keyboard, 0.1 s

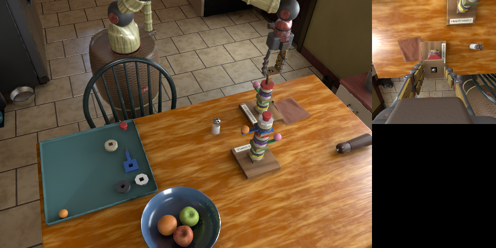R 380 856 1125, -1 100 2, -94 0 -34, 55. Base. Camera 1130, 1 73 68, 100 -1 0

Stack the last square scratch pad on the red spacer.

> f10 x9
